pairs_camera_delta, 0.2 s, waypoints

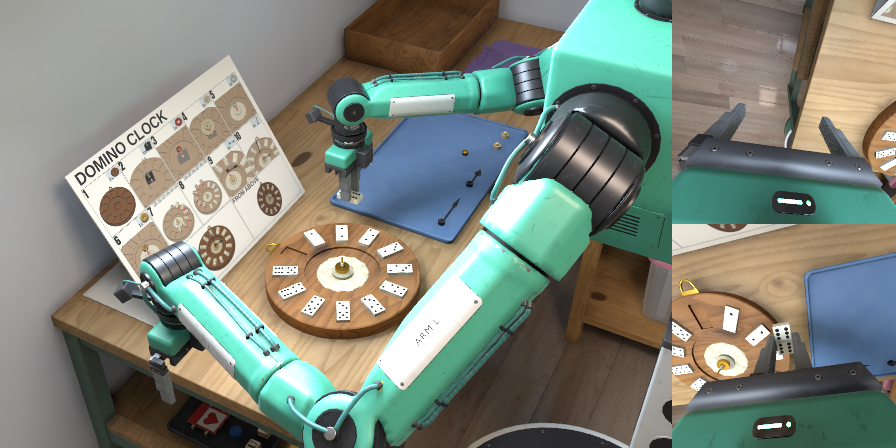R 28 -67 1731, 2 77 63, 50 -56 66, 23. L -227 228 1351, 2 77 64, 49 -56 66, 110. Base. Camera 1155, -2 -77 -64

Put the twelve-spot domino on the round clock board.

R: position x=-46 y=+30 z=-34 rotation rx=+0.0 ry=-0.3 rz=+0.3 grip=-8 | L: position x=+0 y=+0 z=+0 | base forward=+0 left=+0 turn_left=+0.0
